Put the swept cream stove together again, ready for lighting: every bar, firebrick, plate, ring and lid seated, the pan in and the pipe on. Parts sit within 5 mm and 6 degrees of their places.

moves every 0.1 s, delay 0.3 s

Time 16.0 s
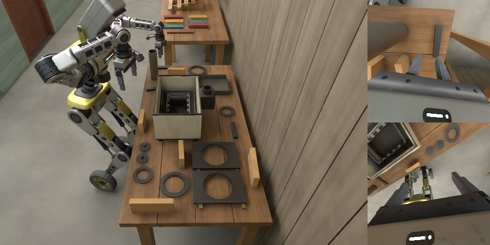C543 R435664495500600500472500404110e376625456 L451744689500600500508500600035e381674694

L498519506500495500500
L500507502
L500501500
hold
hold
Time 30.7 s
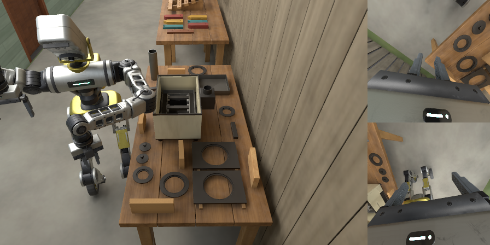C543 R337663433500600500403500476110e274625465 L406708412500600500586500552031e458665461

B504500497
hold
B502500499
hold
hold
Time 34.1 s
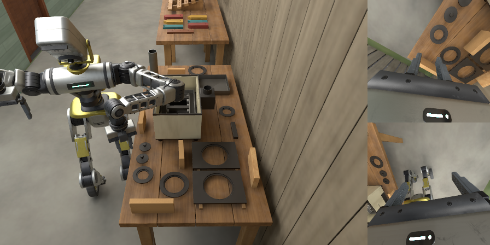C543 R337663431500600500403500478110e274625464 L445704436503600499592497539037e493665488

L553502535501505498500
L553502535501505498500
L553502536501504499500
L553502536501504499500
L554502535500505498500
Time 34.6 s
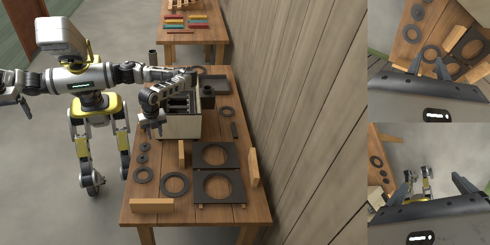C543 R337663431500600500403500478110e274625464 L475705456506600500595495530037e503668519

L554503535500505498500
L553503535501505498500
L553503535501505498500
L552507534501505499500e491502530
L552512534501505499500e491503525
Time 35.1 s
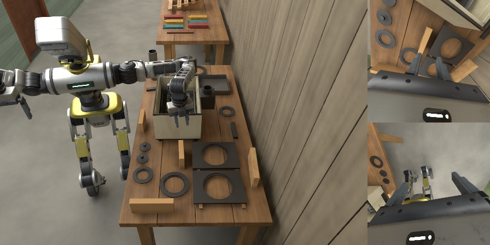C543 R337663431500600500403500478110e274625464 L504707476508600500597493522037e500669546

L551518533500505498500e492501521
L549524533500505498500e493500517
L546530531501504498500e495500512
L543536528501504498500e498500505
L541541526501504499500e501500500
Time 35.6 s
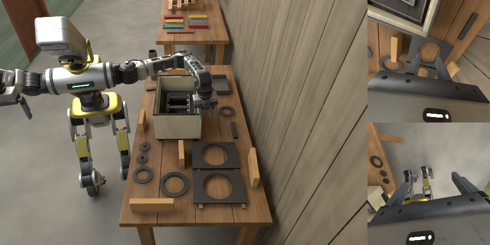C543 R337663431500600500403500478110e274625464 L529713493509600500599491514037e495670560

L539544525500504499500e503501496
L538545524500504499500e506502491
Re500500500 L536545523500503499500e507504484
L534542521500503499500e508505478
L530538518500503498500
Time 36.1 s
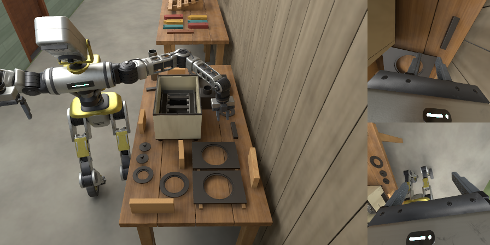C543 R336663431500600500403500478110e274625464 L554737511511599500599489506037e496670559

L523529513500503498500
L516519508
L509509503
hold
hold
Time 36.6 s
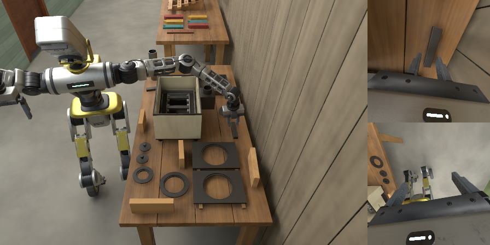C543 R337663431500600500403500478110e274625464 L568754520513599500599487501037e500672547

hold
hold
L500510500
L500519500
L500520500
L500516500500500500492
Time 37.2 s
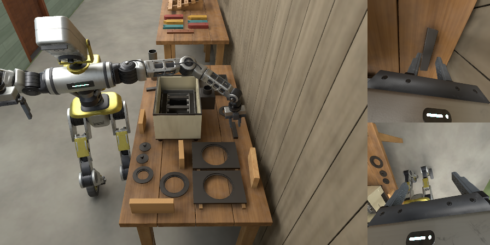C543 R336663431500600500403500478110e274625464 L569756520513599500599487501037e501673544

L500510500
L499504500
L499500500
L499499500500500500471
hold
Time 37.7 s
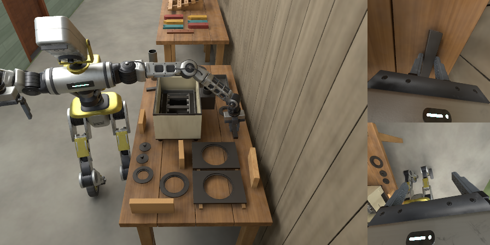C543 R337663431500600500403500478110e274625464 L569764520513599500599487501029e502674539

L500499500
L499491500
L498480499500500501500
L496465500500499502500
Re500500500 L493452500500500502500e493491527
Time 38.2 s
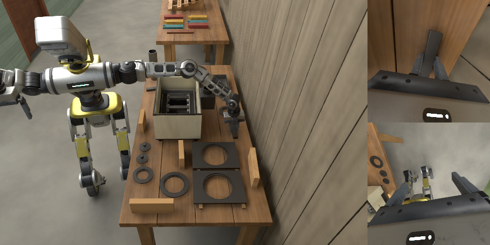C543 R337663431500600500403500478110e274625464 L569764520513599500599487501026e502673541

L492444501500500503500
L490440501500500503500
L489439500500500504500
L489440500500500504500
L489444500500500504500
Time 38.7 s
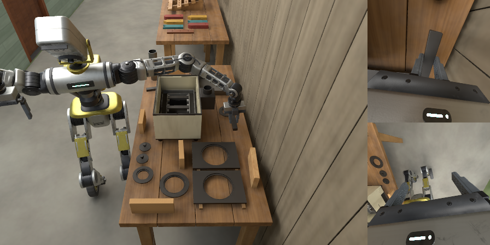C543 R337663431500600500403500478110e274625464 L565738520508600500600492501026e498669554

L490449500500500504500e499499500
L492460500500500503500e501502497
L494471500499500502500
L497484499499500502500
L499495499500500501500
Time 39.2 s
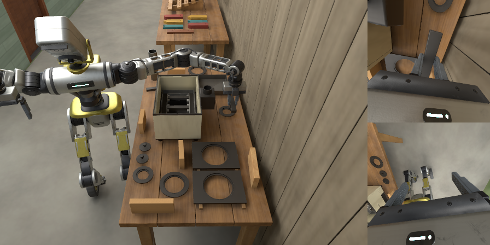C543 R337663431500600500403500478110e274625464 L560711521502600501600498501026e497667556

hold
hold
B499500499
B491500491
B477500477
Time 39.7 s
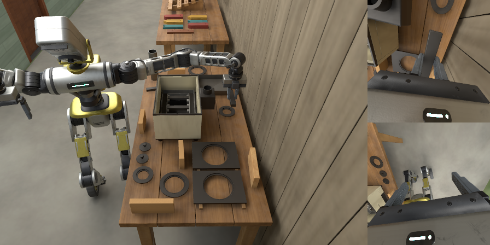C543 R337663431500600500403500478110e274625464 L559706521500600500600500501026e497667555

B462501463
R498499503 L499497501 B451502453
L499498500 B446503448
L499499499 B447503449
B455502457
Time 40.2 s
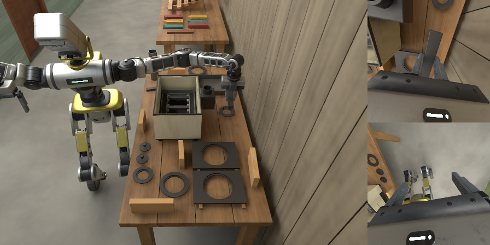C543 R324664450500600500401500488110e266625489 L555706516500600500600500491026e497667556

L500499500 B469501469
B485500484
R501501497 L501499500 B502500496
B518500501
L500499499 B531500501
